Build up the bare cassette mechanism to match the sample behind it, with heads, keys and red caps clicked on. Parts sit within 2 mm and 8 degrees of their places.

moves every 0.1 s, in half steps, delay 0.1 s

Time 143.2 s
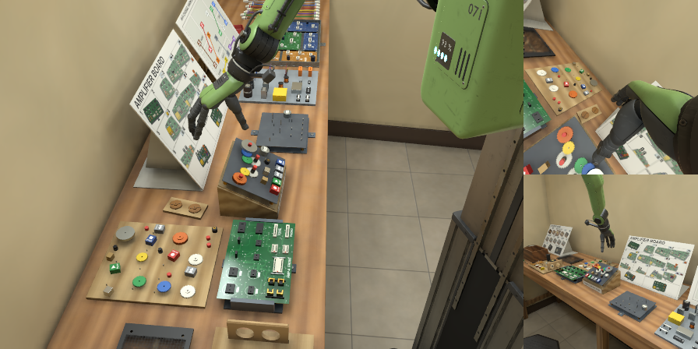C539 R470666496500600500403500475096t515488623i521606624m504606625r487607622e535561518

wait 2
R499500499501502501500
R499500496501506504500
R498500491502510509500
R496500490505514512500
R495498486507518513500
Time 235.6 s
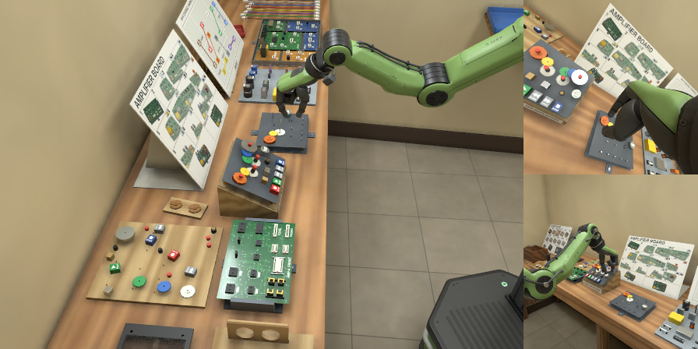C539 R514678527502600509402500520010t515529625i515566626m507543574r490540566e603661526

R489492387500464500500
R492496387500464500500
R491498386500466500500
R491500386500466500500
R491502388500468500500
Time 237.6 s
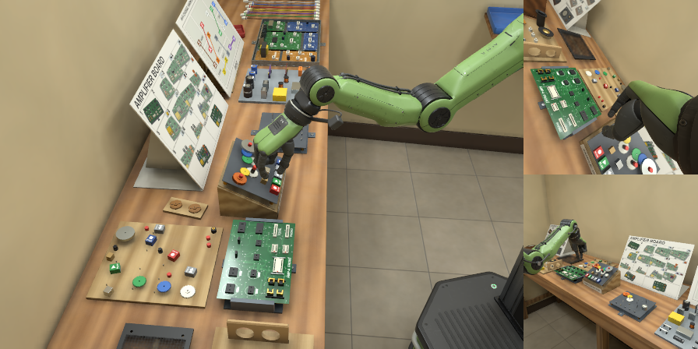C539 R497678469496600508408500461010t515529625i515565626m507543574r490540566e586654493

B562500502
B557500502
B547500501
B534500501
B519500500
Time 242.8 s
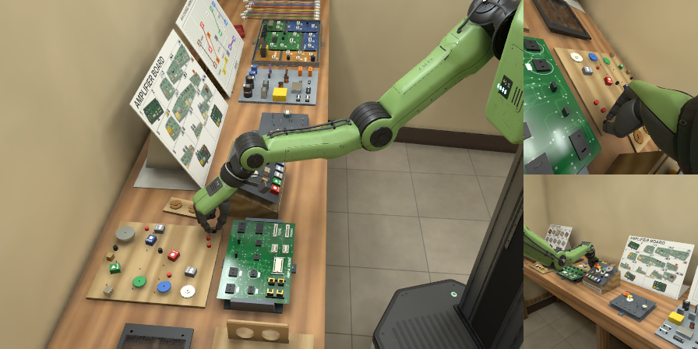C539 R463713463497600508407500463001t515535625i516558626m507544568r490541561e557661488

R500482500
R500466500
R500452503
R502432510500502500500
R502416521500504500500
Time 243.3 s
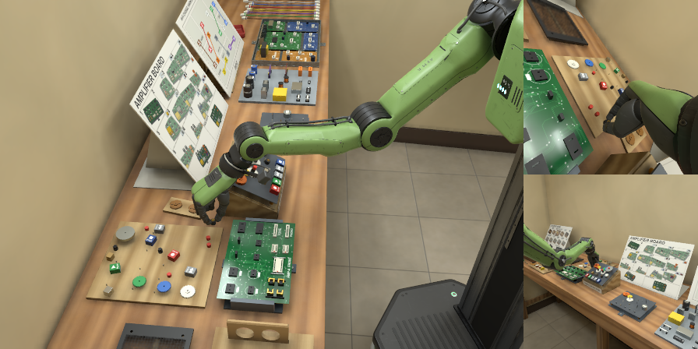C539 R464703464497600508407500463001t515535625i516558626m507544568r490541561e557661488

R502402535500510500500
R503400551500514500500
R505408569500520500500
R507418582501524499500
R507430593500528497500
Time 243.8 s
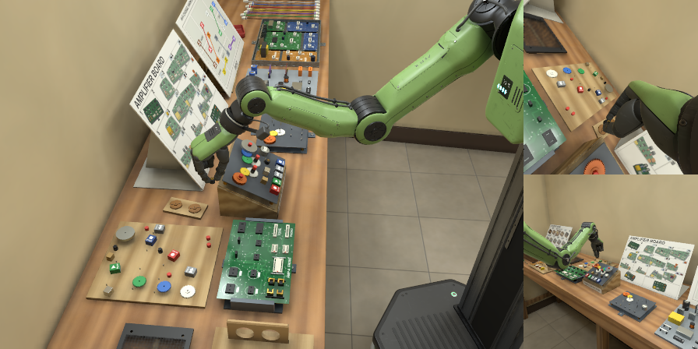C539 R465679478497600508403499477000t515535625i516557626m507544568r490541561e554660495

R507440602501532499500
R506452609500534500500
R507462613500536500500
R507472616500538500500
R509480617501540499500
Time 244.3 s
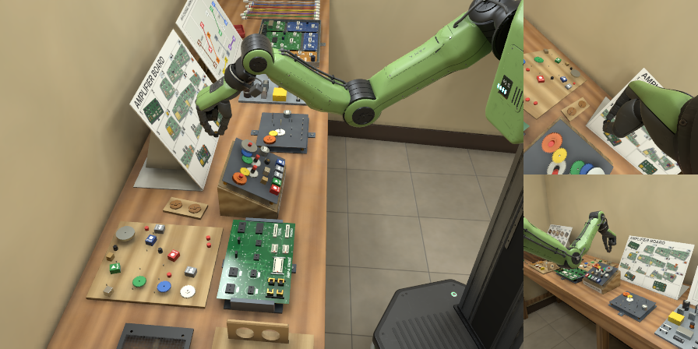C539 R466668502500600508400500504000t515535625i516557626m507544568r490541561e552658507

R510486619501540499500
R510492619500540500500
R510500619500540500500
R510506619500540500500
R510514619501538499500
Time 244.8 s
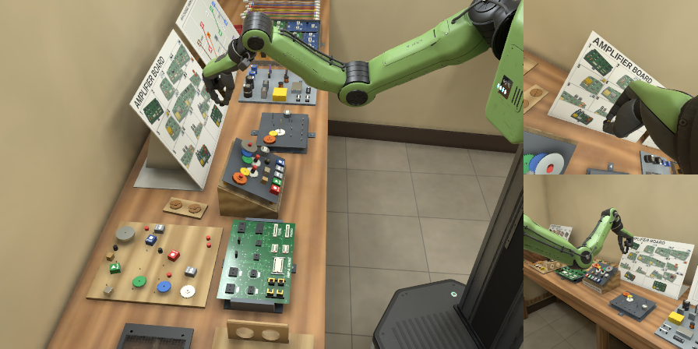C539 R469666532503600507408500539000t515535625i516557626m507544568r490541561e553655524

R510522619501536499500
R510530610501534501500
R508536595501530501500
R508544569500520500500
R506544545500512500500
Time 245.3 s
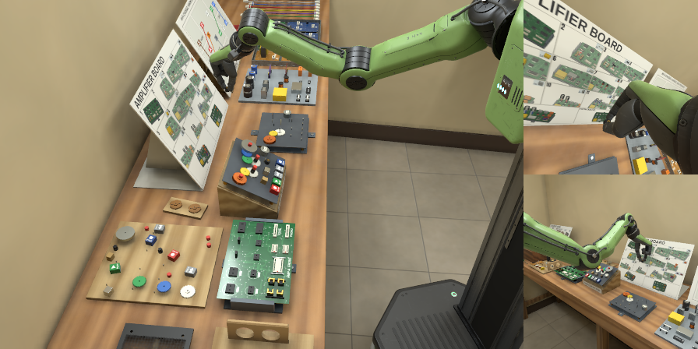C539 R471673559506600506423500564000t515535625i516557626m507544568r490541561e556651538

R505530521501506501500
hold
hold
hold
R500500500
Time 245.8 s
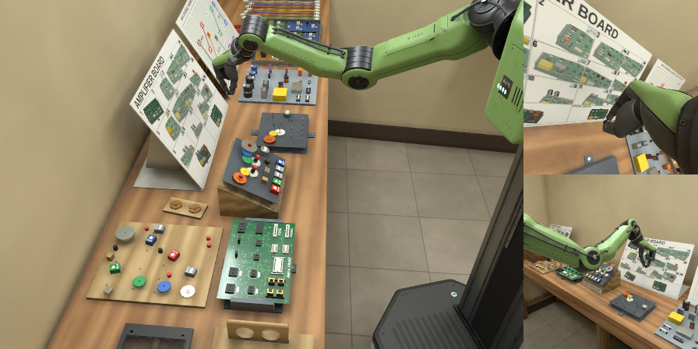C539 R471678563505600506426500567000t515535625i516557626m507544568r490541561e558652540

hold
B496500500
B486500499
B471500498
B456500497
B445500496
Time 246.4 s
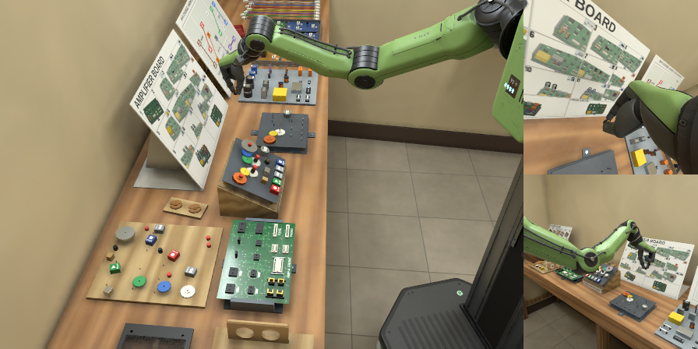C539 R481678566506600507426500567000t515535625i516557626m507544568r490541561e568652542

B439500495
B438500495
B442500496
B449500497
B461500497
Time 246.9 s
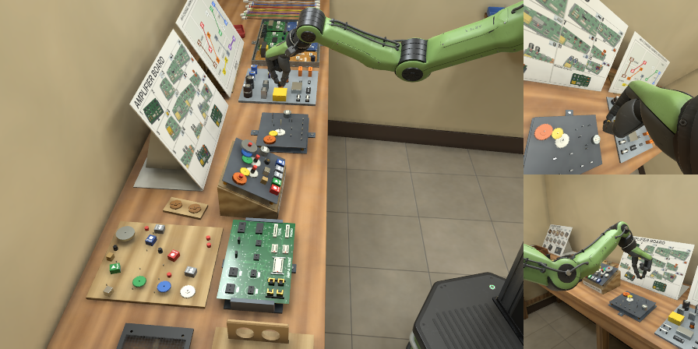C539 R513677574505600506427500568000t515535625i516557626m507544568r490541561e598652549

B475500498
hold
hold
hold
hold
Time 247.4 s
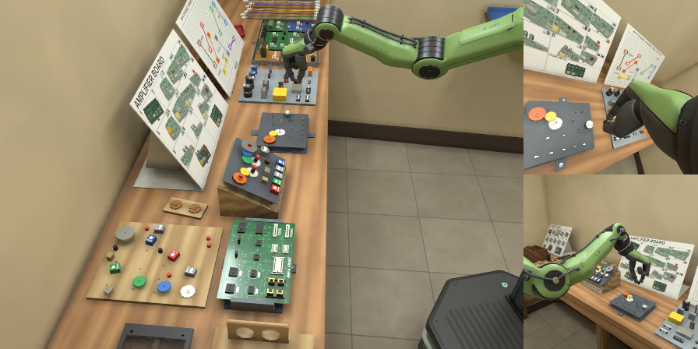C539 R518678576506600506427500569000t515535625i516557626m507544568r490541561e605652551

hold
hold
hold
hold
hold
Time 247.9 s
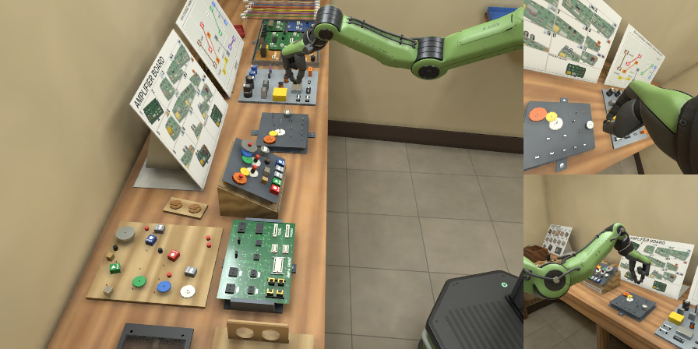C539 R519678576506600506427500568000t515535625i516557626m507544568r490541561e605652551

hold
R496506496500498500500
R490520490500494500500
R490544490500492500500
R494566495500494500500
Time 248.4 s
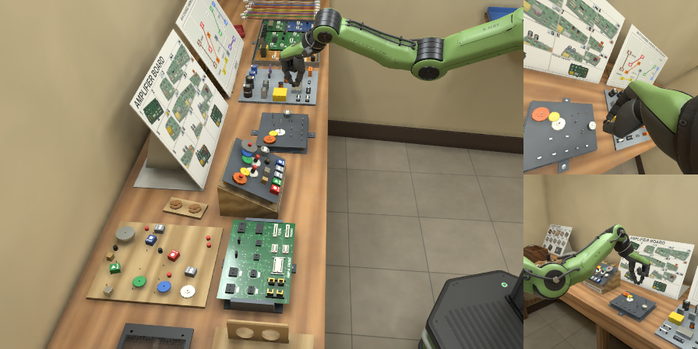C539 R517680574505600506425500567000t515535625i516557626m507544568r490541561e605652550

R497582497500494500500
R498584496500492500500
R498578496500492500500
R497562497500494500500
R499546499500494500500
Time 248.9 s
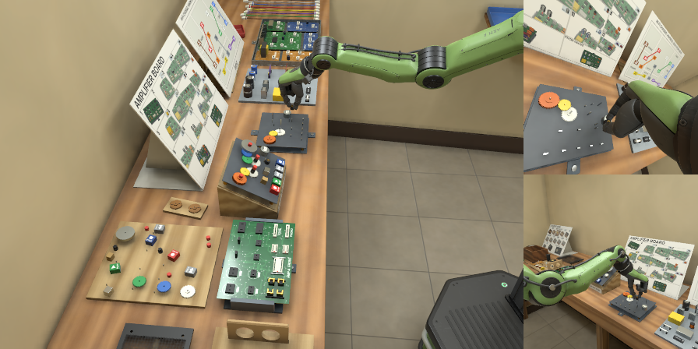C539 R517700574506600507421500562000t515535625i516557626m507544568r490541561e607657547

R501532499
R501516499
R500506500
hold
hold
hold
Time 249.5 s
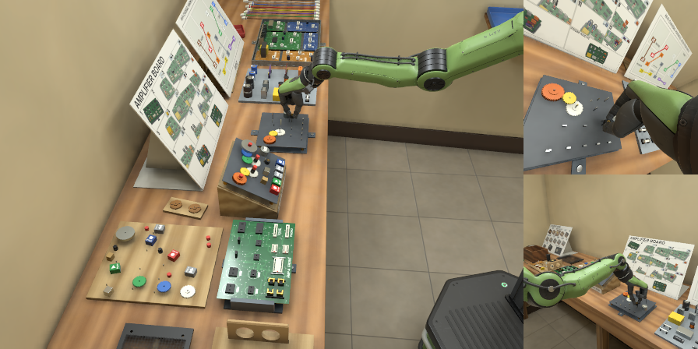C539 R517706574505600507420500560000t515535625i516557626m507544568r490541561e608658546

hold
R499498499
hold
hold
R500498500
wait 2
R500502500
R500504500
R500506500
R500508500500498500500
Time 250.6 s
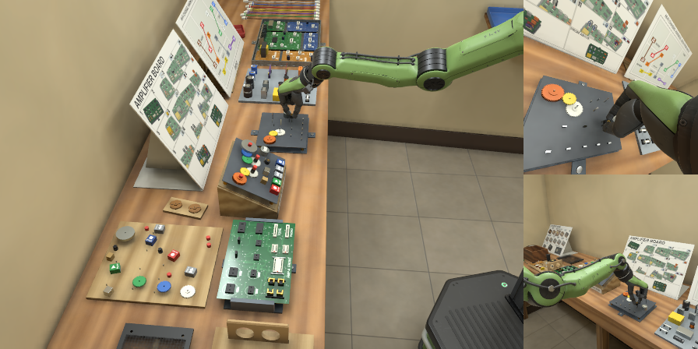C539 R516706574505600507420500560000t515535625i516557626m507544568r490541561e607658546

hold
R501506501
hold
hold
hold
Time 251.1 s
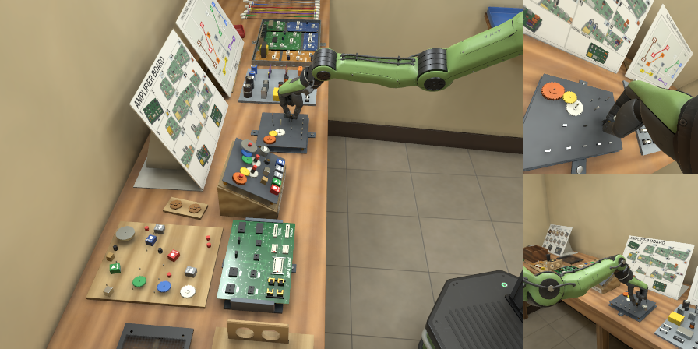C539 R517707574505600507420500560001t515535625i516557626m507544568r490541561e607658546

R500500500
R500498500500500500500
R500496500
R500496500
R500496500
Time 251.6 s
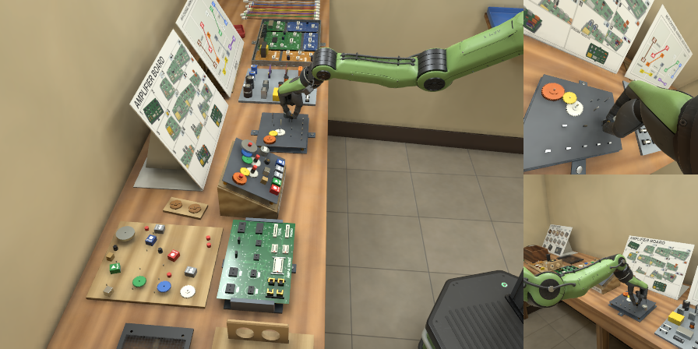C539 R516707574505600507420500560001t515535625i516557626m507544568r490541561e608659546

hold
hold
hold
R500506500i501496499r500500499
R500508500t500503499
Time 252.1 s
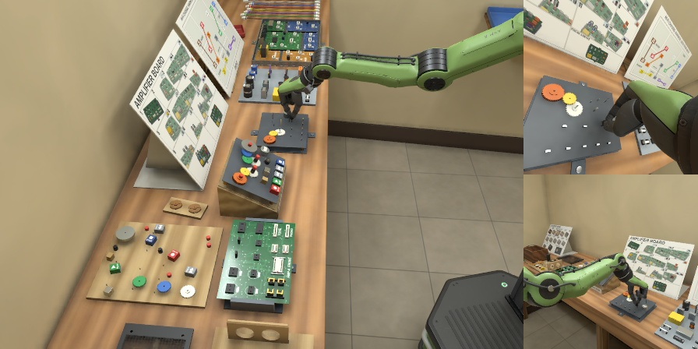C539 R516706574505600507420500560000t516539624i516553625m507543568r490541561e607658546

R503510500
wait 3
R500502500
hold
hold
R500496500i500498499
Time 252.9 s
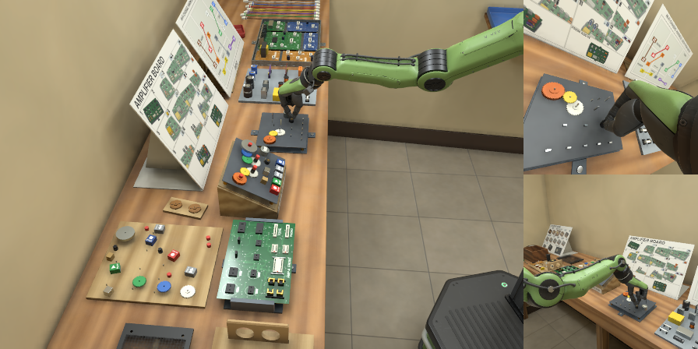C539 R517707574505600507420500560000t515540623i517552625m507543568r490541560e608659546

R500492500
R500492500500502500500t500499500i500501500m500500502r500500502
R500496500t500495501i499507501m500500505r500499504
Rt500492501i499510501m499500506r500499506
Rt500493501
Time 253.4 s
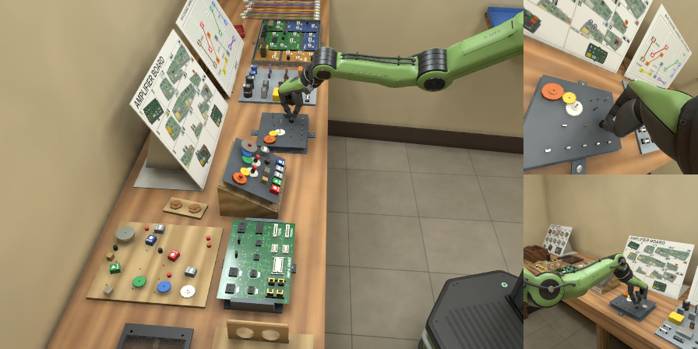C539 R517706574505600507420500560000t515536624i516557626m507543572r490540564e608659546

Ri499506500
Rm500500501
Rt500499500
R500498500
R500492500
R500486500
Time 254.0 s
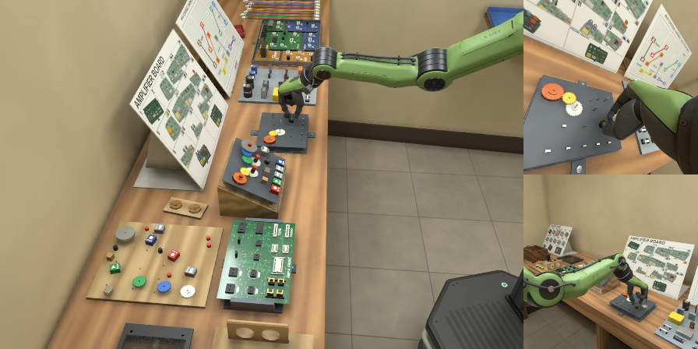C539 R517706574505600507420500560007t515531625i515563626m506544574r490540566e608658546

R499488499
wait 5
R501500499
hold
hold
hold
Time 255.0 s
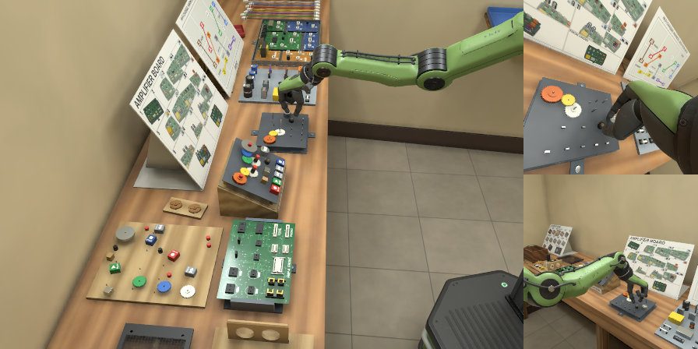C539 R517704574505600507420500560007t515531625i515563626m506544574r490540566e608658546

R502488483500498500500t500498500i500501500
R503476465500496500500
R504466440500490500500
R506462423500484500500
R507464405499480501500
R508468395497476500500
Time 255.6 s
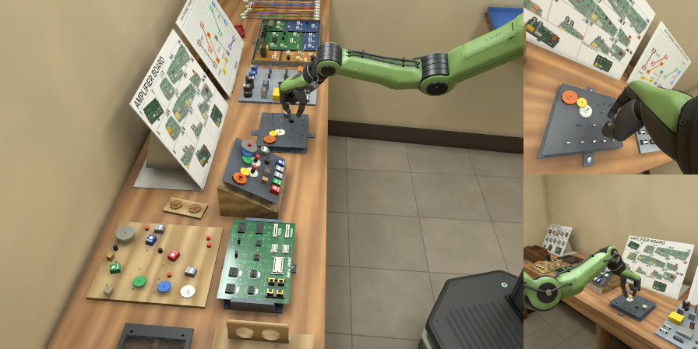C539 R517698563504600507416500555009t515529625i516563625m506544574r490540566e609662544

R508474389497474500500
R505478387496472502500
R506486385496470502500
R506488385494468500500
R506490385494468500500
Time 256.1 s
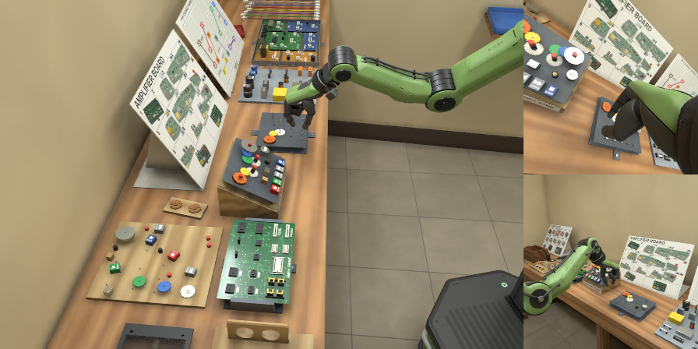C539 R520691533501600505405500531009t515529625i516563625m506544574r490540566e611669530

R506492385494468500500
R508498384494468500500
R506498382494466500500
R506500382496466502500
R506500385497466500500
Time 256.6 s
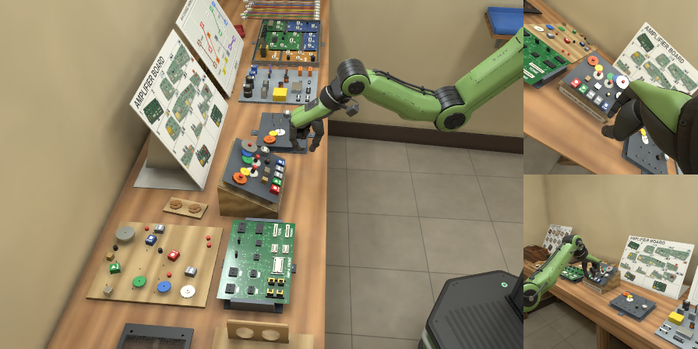C539 R521690506500600502400500506009t515529625i516563625m506544574r490540566e612671517

R508502389497468500500
R508502398499470499500
R507502413499474499500
R503500432500478500500
R503500462
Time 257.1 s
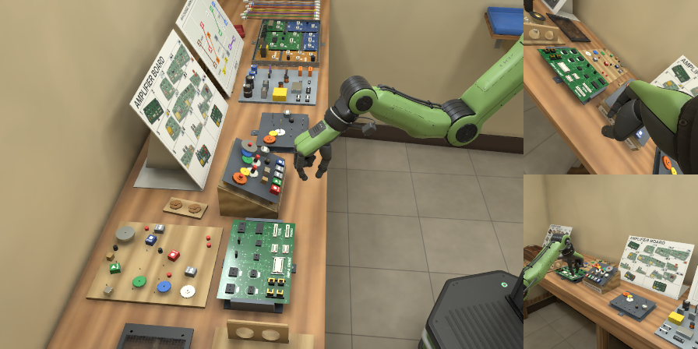C539 R523691479500600500403500476009t515529625i516563625m506544574r490540566e611670500

R502500486
R501500499500500500500
R501500499
hold
B507500503
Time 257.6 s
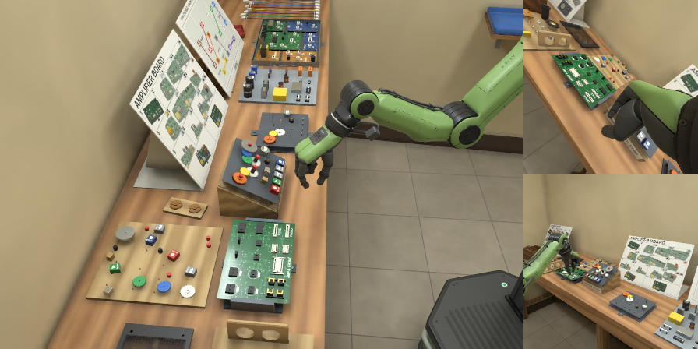C539 R523690475500600500404500472009t515529625i516563625m506544574r490540566e612670499

B518500508
B532500514
B544501520
R493506496 B554501525
R496502496500500500500 B561502528
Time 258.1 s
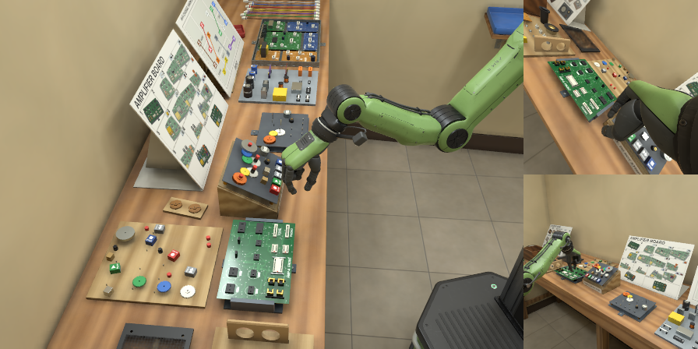C539 R512690468500600500405500469009t515529625i516563625m506544574r490540566e600670494

B566502529
B568502529
B567502527
B562502526
B555501524
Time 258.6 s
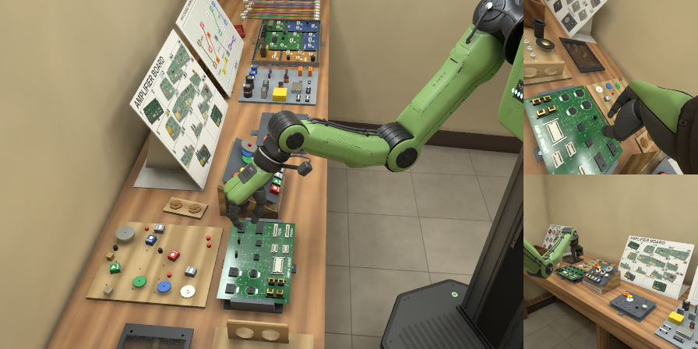C539 R481691442500600500408500460009t515529625i516563625m506544574r490540566e566670477

B545501519
R505498504 B534501514
B521500509
hold
R504496502
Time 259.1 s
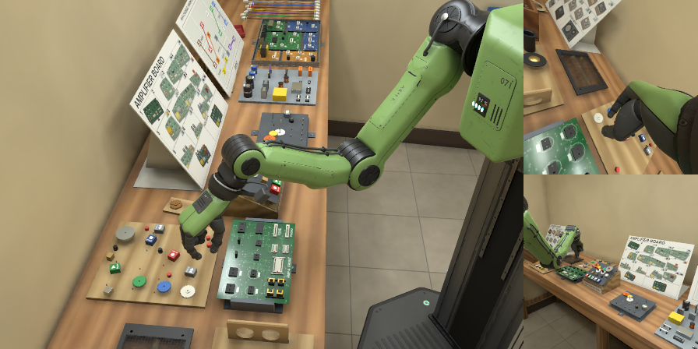C539 R462691423500600500411500454009t515529625i516563625m506544574r490540566e545670464

hold
hold
hold
hold
hold
